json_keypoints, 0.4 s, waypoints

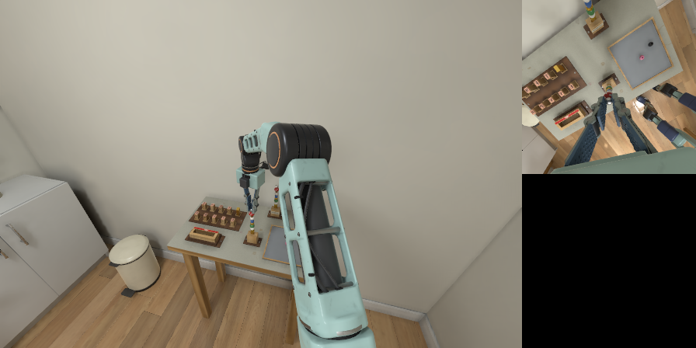R 627 -6 209, 0 0 -100, -72 -70 0, 15. Base. Camera 7 113 754, 83 -21 -52, -25 -97 0
{"arm": {"points": [627.8, -6.1, 328.8, 639.8, 6.1, 208.7, 615.0, -18.2, 208.8]}, "base": [0.0, 0.0, 0.000]}

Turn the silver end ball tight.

{"arm": {"points": [627.7, -6.4, 328.7, 638.8, 2.6, 208.7, 615.7, -15.1, 208.7]}, "base": [-0.1, 0.0, 0.000]}
